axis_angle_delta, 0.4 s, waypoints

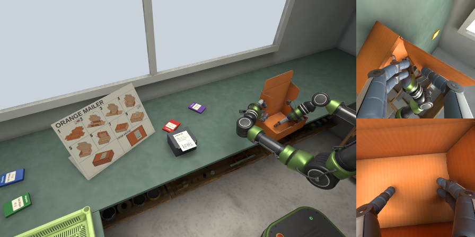R 554 -37 822, 43 -1 -90, 7 -100 5, 86, tips 0 -52 145, 12 50 147, -12 51 146. L 588 111 938, 23 -86 -45, 52 -28 80, 24, tips 0 20 145, 12 -21 146, -12 -22 146. Base. Camera 7 896 1685, 66 -31 -68, -43 -90 0

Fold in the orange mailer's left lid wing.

right position: -0.1 -0.2 -1.3; rotation: -0.71 0.68 -0.18 1.1; gripper: 8.4; thumb: 0.0 0.0 0.0; index: 0.0 0.0 0.0; middle: 0.0 -0.5 0.1
left position: 4.9 -2.6 1.0; rotation: -0.75 -0.21 0.63 14.4; gripper: 3.0; thumb: 0.0 0.5 0.1; index: 0.0 0.0 0.0; middle: 0.0 0.0 0.0
base: 0.0 0.0 0.0
